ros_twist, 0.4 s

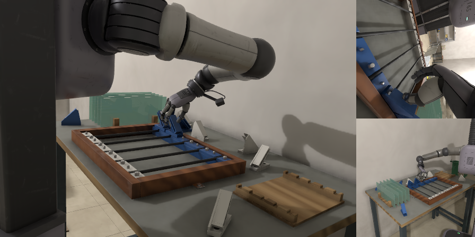R 456 8 888, 17 41 -90, -92 38 0, 37, tips 14 15 104, 20 65 106, 5 65 105, -8 34 55. Base. Camera -356 -530 1113, 82 52 -22, 55 -83 7

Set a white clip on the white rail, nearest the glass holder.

twist: {linear: {x: 0.015, y: -0.023, z: 0.020}, angular: {x: -0.02, y: 0.04, z: -0.17}}
gripper: {position: 0.038}
thumb: {thumb_x: -0.002, thumb_y: -0.002, thumb_z: 0.001}
index: {index_x: 0.000, index_y: 0.000, index_z: 0.000}
middle: {middle_x: 0.000, middle_y: 0.000, middle_z: 0.000}
ring: {ring_x: 0.000, ring_y: 0.000, ring_z: 0.000}
cmd_vel: {linear: {x: 0.000, y: 0.000}, angular: {z: 0.000}}
